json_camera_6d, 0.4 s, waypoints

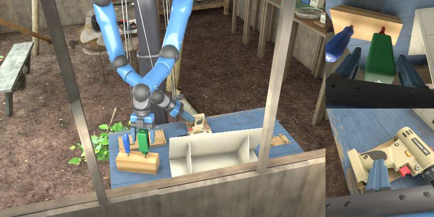R 154 57 1596, 82 53 21, -16 57 -81, 0. L -86 139 1328, 2 93 37, 98 6 -20, 74. Base. Camera 1854, -7 -82 -56
{"right": {"position": [0.154, 0.057, 1.596], "rotation": [0.545, -0.632, -0.551, -0.159, 0.567, -0.808], "gripper": 0.000}, "left": {"position": [-0.086, 0.139, 1.328], "rotation": [0.211, -0.364, 0.907, 0.977, 0.063, -0.202], "gripper": 0.074}, "base": [0.000, 0.000, 0.000]}

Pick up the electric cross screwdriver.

{"right": {"position": [0.154, 0.057, 1.596], "rotation": [0.545, -0.632, -0.551, -0.158, 0.567, -0.808], "gripper": 0.000}, "left": {"position": [-0.085, 0.148, 1.333], "rotation": [0.212, -0.361, 0.908, 0.977, 0.064, -0.202], "gripper": 0.074}, "base": [0.000, 0.000, 0.000]}
